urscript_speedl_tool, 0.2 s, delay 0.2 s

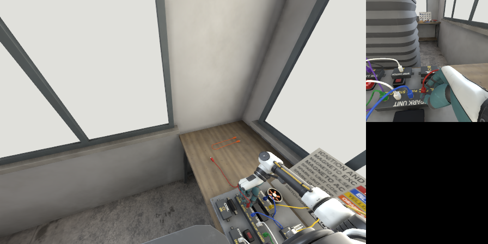R 303 678 206, -8 80 -60, -100 -4 7, 0, tips 17 35 124, 16 57 125, 7 45 63, -10 43 56, -22 42 51. Base. Camera 738, -1 63 77, 100 1 0

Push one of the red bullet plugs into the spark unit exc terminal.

speedl(in_tool([-0.005, -0.008, 0.014, 0.00, 0.00, 0.00]), a=5)
rq_move(254)
set_thumb([0.003, 0.026, -0.015])
set_index([0.004, -0.025, -0.018])
set_middle([0.000, 0.000, 0.000])
set_ring([0.000, 0.000, 0.000])
set_little([0.000, 0.000, 0.000])
set_base([0.000, 0.000, 0.00])
